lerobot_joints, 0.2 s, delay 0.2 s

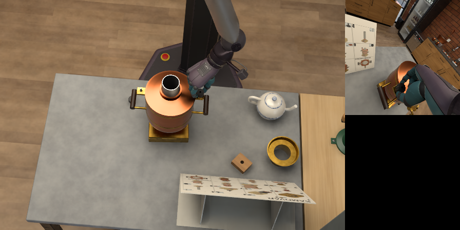R joints -16 56 27 113 81 -54 -27, 452 190 1063, 0 1 -100, 84 -54 0, 10, tips 14 29 124, 16 64 125, 6 44 68, -10 41 60, -21 40 54. Torso joints 974. Base. Camera 1236 417 2571, -40 -16 -90, -44 90 3
{"j1.pos": -16.2, "j2.pos": 56.0, "j3.pos": 26.6, "j4.pos": 112.6, "j5.pos": 81.1, "j6.pos": -53.6, "j7.pos": -26.9, "grip.pos": 10, "thumb_x.pos": 14.4, "thumb_y.pos": 28.9, "thumb_z.pos": 124.3, "index_x.pos": 15.8, "index_y.pos": 63.8, "index_z.pos": 125.0, "middle_x.pos": 6.0, "middle_y.pos": 44.0, "middle_z.pos": 67.9, "ring_x.pos": -9.5, "ring_y.pos": 40.5, "ring_z.pos": 60.5, "little_x.pos": -20.6, "little_y.pos": 39.8, "little_z.pos": 54.2, "t1.pos": 974.4, "forward.pos": 0.0, "left.pos": 0.0, "turn_left.pos": 0.0}

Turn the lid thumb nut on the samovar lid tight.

{"j1.pos": -17.0, "j2.pos": 64.3, "j3.pos": 30.7, "j4.pos": 90.0, "j5.pos": 122.1, "j6.pos": -74.9, "j7.pos": -11.5, "grip.pos": 0, "thumb_x.pos": 17.5, "thumb_y.pos": 46.3, "thumb_z.pos": 119.1, "index_x.pos": 17.5, "index_y.pos": 50.6, "index_z.pos": 121.1, "middle_x.pos": 6.0, "middle_y.pos": 44.0, "middle_z.pos": 63.9, "ring_x.pos": -10.5, "ring_y.pos": 41.5, "ring_z.pos": 56.6, "little_x.pos": -20.7, "little_y.pos": 40.8, "little_z.pos": 51.7, "t1.pos": 974.4, "forward.pos": -0.1, "left.pos": 0.0, "turn_left.pos": 0.0}
